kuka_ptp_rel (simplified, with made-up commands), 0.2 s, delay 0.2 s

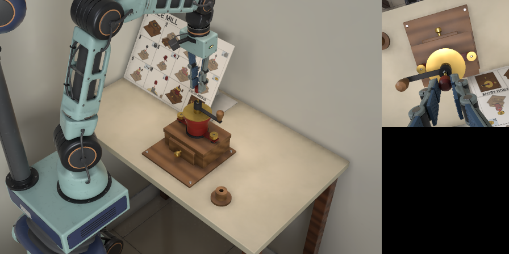R joints 23 11 23 101 -5 69 1, 463 -17 268, 0 0 -100, -1 100 0, 20. Torso joints 319. Base. Camera -498 -915 1240, 54 52 -66, 70 -72 0

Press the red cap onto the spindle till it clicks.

PTP_REL {A1 -0.31, A2 0.64, A3 -0.17, A4 1.39, A5 -0.57, A6 -2.07, A7 0.54}
GRIP(0.0)
